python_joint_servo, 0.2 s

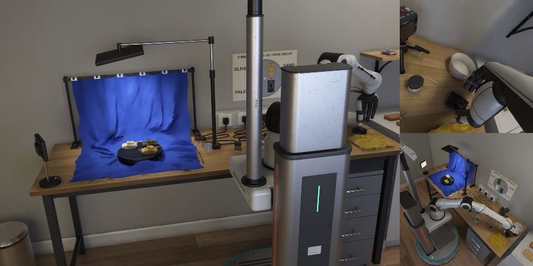R joints 57 59 56 16 41 -53, 577 -645 66, -1 1 -100, 85 -53 -1, 66, tips 21 23 177, 29 110 178, 6 110 178, -18 111 173, -39 114 155. Torso joints 433. Base. Camera -1202 518 757, 93 -15 -35, -17 -98 -4
arm.servo_j([0.987, 1.023, 0.969, 0.274, 0.710, -0.920])
arm.gripper.move(0.066)
arm.move_thumb(0.021, 0.023, 0.177)
arm.move_index(0.029, 0.110, 0.178)
arm.move_middle(0.006, 0.110, 0.178)
arm.move_ring(-0.018, 0.111, 0.173)
arm.move_little(-0.039, 0.114, 0.155)
torso.move(0.433)
base.move(0.000, 0.000, 0.000)

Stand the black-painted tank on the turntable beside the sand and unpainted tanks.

arm.servo_j([0.985, 1.060, 0.976, 0.322, 0.658, -0.942])
arm.move_ring(-0.018, 0.112, 0.173)
